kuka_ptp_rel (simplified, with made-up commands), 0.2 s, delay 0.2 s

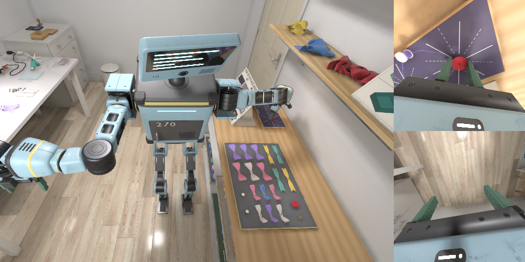R joints 108 -2 85 98 91 95 84, 376 -580 227, 0 0 -100, 0 100 0, 110. L joints 129 101 104 51 -109 -63 77, -264 744 42, 0 0 -100, 71 -71 0, 34. Torso joints 459. Base. Camera 836 -30 969, -71 13 -69, 11 99 8

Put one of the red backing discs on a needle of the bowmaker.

L: PTP_REL {A1 0.41, A2 0.42, A3 -0.01, A4 -0.61, A5 -0.41, A6 0.21, A7 0.31}
L: GRIP(0.5)
